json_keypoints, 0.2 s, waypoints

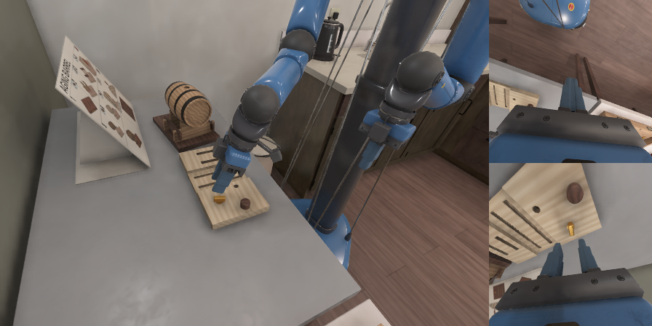R 593 29 89, 30 -17 -94, 48 88 0, 32. L 286 217 156, 11 -1 -99, -5 100 -2, 0. Base. Camera 836 403 515, -51 -59 -63, -80 59 9
{"right": {"points": [556.8, 49.5, 202.0, 580.3, 6.7, 89.4, 605.2, 52.0, 89.2]}, "left": {"points": [272.4, 218.1, 275.4, 285.0, 226.7, 156.0, 286.1, 206.7, 156.3]}, "base": [0.0, 0.0, 0.000]}

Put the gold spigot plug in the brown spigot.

{"right": {"points": [555.8, 53.1, 199.3, 580.1, 11.4, 86.5, 604.4, 56.9, 86.7]}, "left": {"points": [268.9, 221.3, 277.0, 282.8, 232.0, 157.9, 283.6, 211.7, 157.9]}}
